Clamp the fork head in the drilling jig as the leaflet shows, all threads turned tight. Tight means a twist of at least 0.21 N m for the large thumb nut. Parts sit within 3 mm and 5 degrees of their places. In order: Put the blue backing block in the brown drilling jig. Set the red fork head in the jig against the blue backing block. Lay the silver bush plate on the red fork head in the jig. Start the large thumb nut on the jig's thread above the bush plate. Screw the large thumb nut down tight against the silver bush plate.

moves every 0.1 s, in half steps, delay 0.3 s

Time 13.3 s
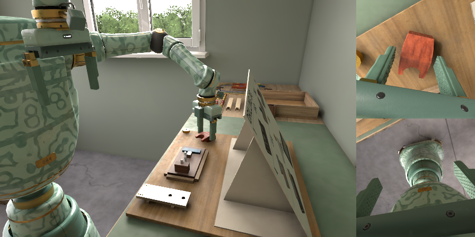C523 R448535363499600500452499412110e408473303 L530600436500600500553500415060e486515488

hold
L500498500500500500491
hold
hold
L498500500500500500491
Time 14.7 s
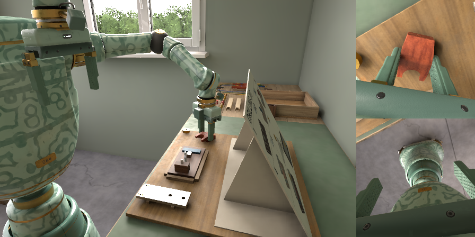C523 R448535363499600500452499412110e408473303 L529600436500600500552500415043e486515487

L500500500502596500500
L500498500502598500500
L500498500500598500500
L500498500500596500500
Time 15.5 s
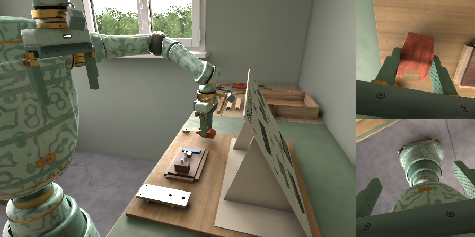C523 R448535363499600500452499412110e408473303 L529596436500600500445500416043e485518490

L480484461500562500500
L467478433500544500500
L456480414500538500500
L450484404500538500500
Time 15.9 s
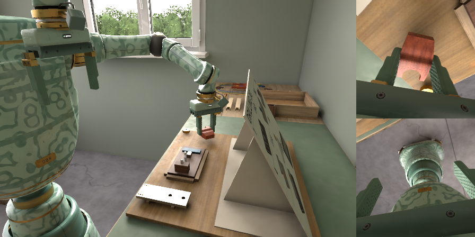C523 R448535363499600500452499412110e408473303 L529595435500600500404500471043e485518490

L448488402500538500500
L454490412500538502500
L463492427498538502500e518494447
L474500451498530500500
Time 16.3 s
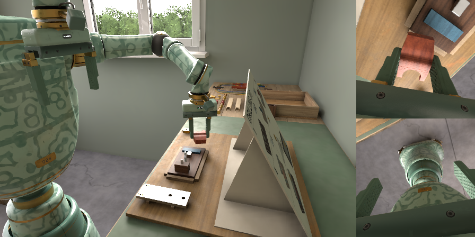C523 R448535363499600500452499412110e408473303 L520591418500600500400500503043e489517482

L487508481500514500500
L496512496
hold
hold
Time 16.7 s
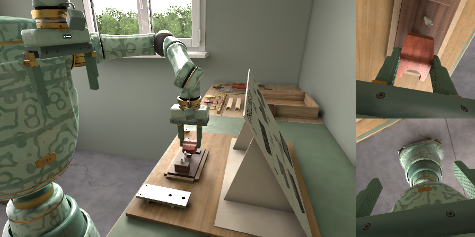C523 R448535363499600500452499412110e408473303 L512590402500600500404500529043e493516471

hold
L498502502498502498500
L498506502
L498510502
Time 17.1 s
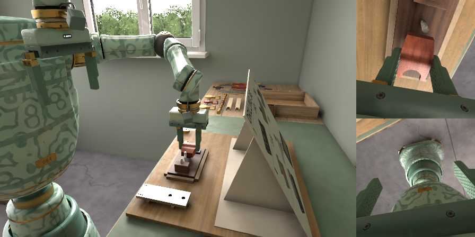C523 R448535363499600500452499412110e408473303 L511592402500600501405499531043e493517470

L498512500
L500512500
L500510500
L498508500
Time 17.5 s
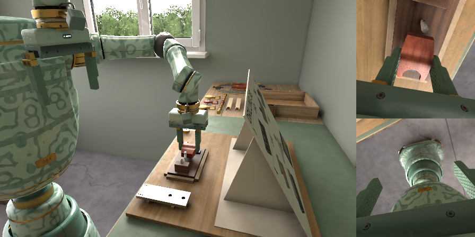C523 R448535363499600500452499412110e408473303 L511594402500600500405501532043e493518470

L498508500
hold
hold
hold
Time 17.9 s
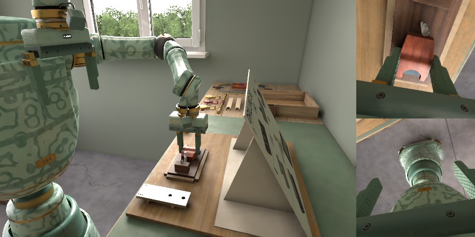C523 R448535363499600500452499412110e408473303 L511596402500600500405500532043e493520470

L500498502500500500515
hold
hold
hold
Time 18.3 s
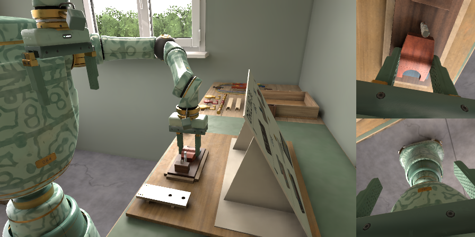C523 R448535363499600500452499412110e408473303 L511597402500600500405500532043e493520470

L496484492
L489458480
L480450455500492500506
L467462423500476500500
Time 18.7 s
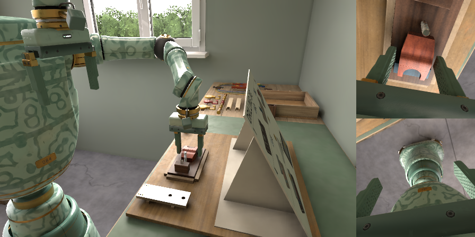C523 R448535363499600500452499412110e408473303 L511596402500600500405500532058e493520470

L458482404500466500500
L456496398500462500500
L454506396500460502500
L454514400498462500500
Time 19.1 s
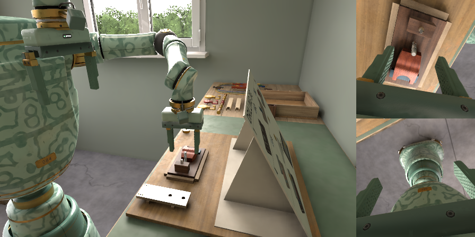C523 R448535363499600500452499412110e408473303 L506588390500600500402501521064e494515462

L458520410498462500500e488502408
L467524429498462500500e485502423
L480518455498450500500
L491508480498432500500
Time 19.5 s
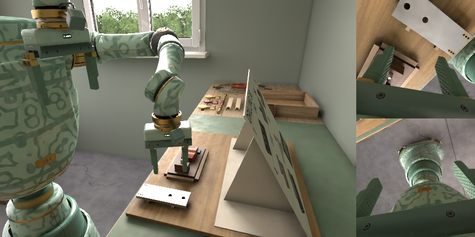C523 R448535363499600500452499412110e408473303 L496590367500600500400500491064e495514440

L498502496498418500500
L500498502498414500500
L498500502500412500500
L498498500500414500500
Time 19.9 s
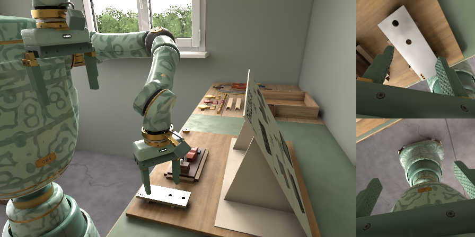C523 R448535363499600500452499412110e408473303 L492593359500600500414500449064e492513428

L500502500498434500500
L500512500498468500500
L498514502
hold
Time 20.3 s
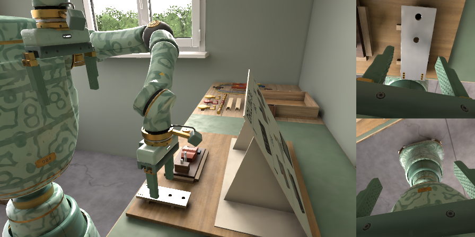C523 R448535363499600500452499412110e408473303 L492593359500600500461500408064e491509426

L500500500
L500500500
hold
hold
L500512500
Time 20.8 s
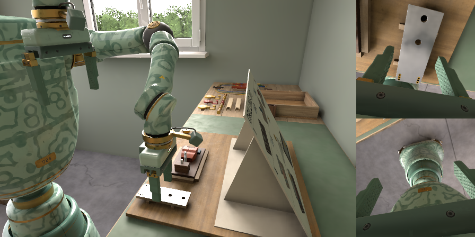C523 R448535363499600500452499412110e408473303 L492595359500600500469500405064e491509426

L502524500
L502524500502498500500
L498518500
L498510500500500500500
hold
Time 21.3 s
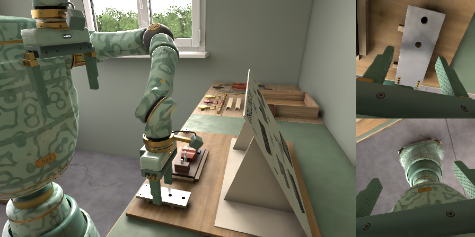C523 R448535363499600500452499412110e408473303 L492598359500600500468500405064e491511425

hold
hold
L500498502500500500491
hold
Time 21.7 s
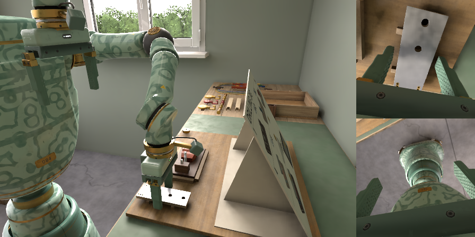C523 R448535363499600500452499412110e408473303 L492601359500600500469500405064e491513424

L498498500500500500491
hold
L500500500500500500491
hold
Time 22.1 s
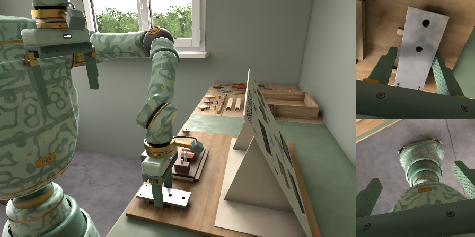C523 R448535363499600500452499412110e408473303 L492601359500600500469500405047e491513425

L500496502e500492502
L504474512e503476514
L511452526500502500500e507466534
L520444549500516500500e512466560
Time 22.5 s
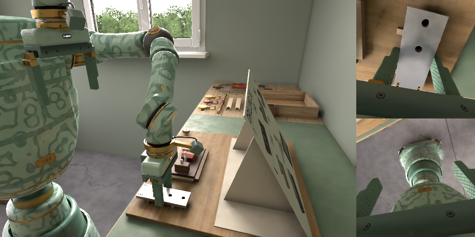C523 R448535363499600500452499412110e408473303 L492601359500600500469500405047e491513425

L529448571500532500500e513468578
L535454583500538500500
L538464587502540500500
L538474587502540500500
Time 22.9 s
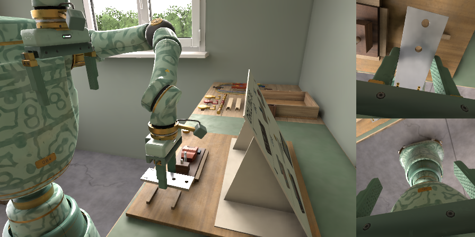C523 R448535363499600500452499412110e408473303 L496591367500600500461500408047e492507432

L538480585502538500500
L531492573502538500500
L522500553502542500500
L513502527502558500500
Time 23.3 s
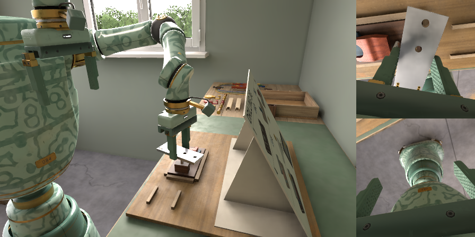C523 R448535363499600500452499412110e408473303 L505584386500600500436500423047e494504451

L504500508500576500500
L500500500500586500500
L500498500502586500500
L500498500502584500500
